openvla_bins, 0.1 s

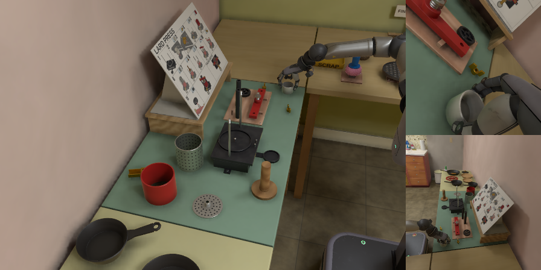R 365 -207 1635, 4 77 64, -88 -27 38, 43, tips 13 13 104, 20 68 105, 5 69 105, -9 34 54. Base. Camera 943, -5 -76 -65

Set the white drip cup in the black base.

127 126 124 129 127 126 87 128 128 128 128 127 128 128 127 128 128 128 127 128 128 128
